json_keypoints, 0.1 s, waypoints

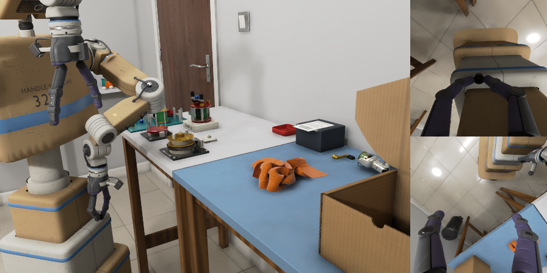R 335 -236 1083, 0 0 -100, 0 100 0, 126, tips 0 -74 146, 0 74 147. L 133 55 658, -10 0 -99, 1 -100 0, 16, tips 0 17 145, 0 -15 146. Base. Camera 822 -867 1236, -31 91 -29, 95 30 -5
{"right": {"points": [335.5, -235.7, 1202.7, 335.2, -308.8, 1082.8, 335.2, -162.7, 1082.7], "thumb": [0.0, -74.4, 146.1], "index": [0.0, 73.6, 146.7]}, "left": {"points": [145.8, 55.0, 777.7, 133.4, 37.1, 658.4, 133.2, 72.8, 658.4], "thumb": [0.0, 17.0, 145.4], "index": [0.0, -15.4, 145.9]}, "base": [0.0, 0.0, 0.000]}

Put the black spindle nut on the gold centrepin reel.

{"right": {"points": [335.4, -235.7, 1202.7, 335.2, -308.9, 1082.8, 335.2, -162.8, 1082.6]}, "left": {"points": [147.4, 53.5, 779.6, 134.1, 43.9, 660.3, 134.0, 64.6, 660.4], "thumb": [0.0, 3.2, 139.5], "index": [0.0, 6.1, 136.1]}, "base": [0.5, 0.3, 0.000]}
